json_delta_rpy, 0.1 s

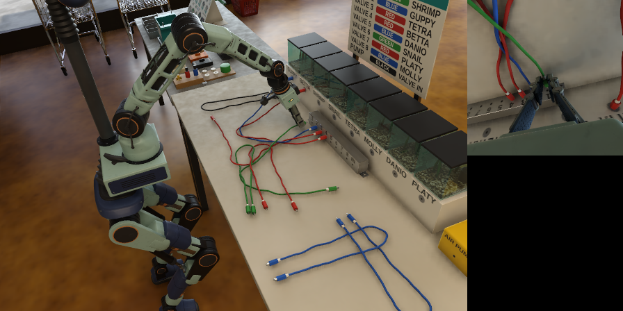R 646 -18 43, 38 0 -92, 0 100 0, 13. Base. Camera 72 -1158 929, 19 75 -63, 94 -33 -10

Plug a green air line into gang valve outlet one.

{"arm": {"grip": 0.00}}
